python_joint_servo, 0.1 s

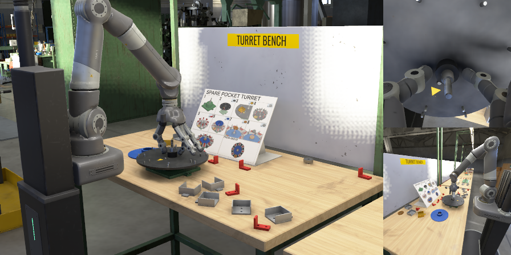R joints -20 4 -25 135 -13 49 50, 410 -38 948, -1 -4 -100, 38 -92 3, 48, tips 0 -37 175, 30 112 167, 0 35 178, -30 112 167. Torso joints 725. Base. Camera -671 -1422 1450, 63 74 -23, 75 -66 -3
arm.servo_j([-0.348, 0.074, -0.439, 2.355, -0.230, 0.849, 0.872])
arm.gripper.move(0.048)
arm.move_thumb(0.000, -0.037, 0.175)
arm.move_index(0.030, 0.112, 0.167)
arm.move_middle(0.000, 0.035, 0.178)
arm.move_ring(-0.030, 0.112, 0.167)
torso.move(0.725)
base.move(0.000, 0.000, 0.000)

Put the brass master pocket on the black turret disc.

arm.servo_j([-0.353, 0.028, -0.438, 2.336, -0.278, 0.921, 0.875])
arm.gripper.move(0.054)
arm.move_thumb(0.000, -0.040, 0.176)
arm.move_index(0.030, 0.121, 0.161)
arm.move_middle(0.000, 0.038, 0.178)
arm.move_ring(-0.030, 0.121, 0.161)
